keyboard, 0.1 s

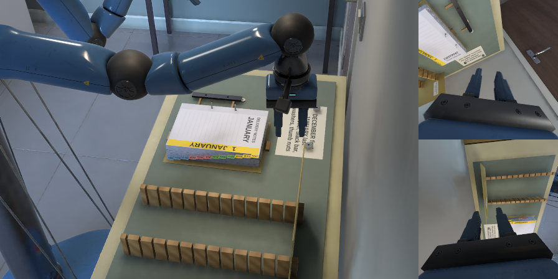R 121 764 849, 2 100 0, -100 2 9, 36. L -79 825 1531, 64 77 -5, 56 -42 72, 30. Base. Camera 1214, -4 68 73, 100 6 0

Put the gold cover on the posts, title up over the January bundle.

R> w1 B 9 24 -1.6
